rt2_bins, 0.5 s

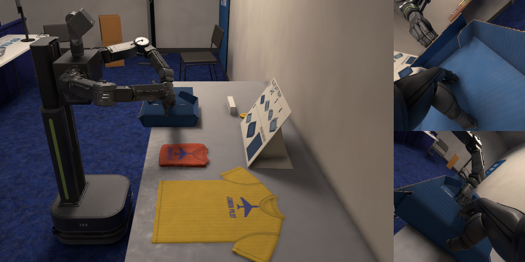R 504 -147 93, 0 19 -98, -1 98 19, 56, tips 13 5 104, 17 72 105, 3 75 105, -11 74 102, -22 74 92. L 493 55 13, 1 -3 -100, -18 98 -3, 81, tips 13 9 103, 18 -89 104, 3 -90 105, -10 -90 102, -23 -88 86. Base. Camera 628 -1746 808, 2 89 -46, 100 -2 1

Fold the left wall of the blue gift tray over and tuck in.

0 128 129 128 128 128 128 71 128 128 128 128 129 128 128 128 128 128 128 128 128 128 128 128 128 128 128 128 128 31 128 128 128 128 128 128 128 128 128 128 128 128 128 128 128 128 128 128
